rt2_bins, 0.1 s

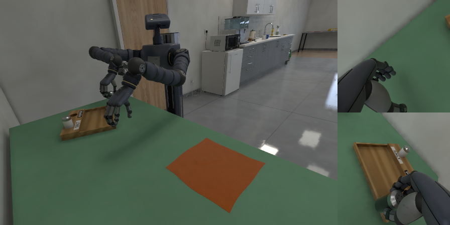R 528 -21 109, 0 0 -100, 100 4 0, 35, tips 16 22 124, 21 72 125, 4 72 125, -12 67 122, -28 69 109. L 747 346 134, 1 0 -100, -98 17 -1, 68, tips 15 -5 124, 21 -88 126, 4 -88 125, -12 -89 122, -27 -89 109. Base. Camera 1114 894 444, -71 -56 -43, -59 80 -7

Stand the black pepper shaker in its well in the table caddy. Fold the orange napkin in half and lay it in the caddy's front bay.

0 144 119 128 128 128 128 201 128 128 128 128 128 128 128 128 128 128 128 128 128 128 128 128 128 128 128 128 128 74 128 128 128 128 128 128 128 128 128 128 128 128 128 128 128 128 128 128
